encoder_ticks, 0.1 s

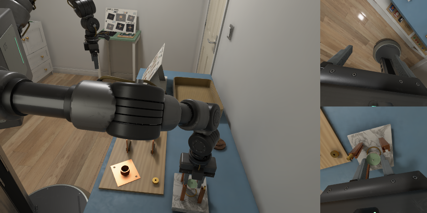R joints 95 35 -126 64 -61 17 -117, 611 -421 76, 0 0 -100, 86 -51 0, 36. L joints -38 140 22 129 -46 13 161, 413 365 232, 0 0 -100, 0 -100 0, 110. Torso joints 765. Base. Camera 307 -737 667, 36 74 -56, 92 -40 7
3123,2446,612,2779,1356,2245,719,36,1612,3644,2296,3511,1529,2199,3877,110,765,0,0,2048

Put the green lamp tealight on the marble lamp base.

3095,2441,613,2764,1379,2236,718,28,1613,3643,2296,3512,1529,2198,3876,110,765,0,0,2048
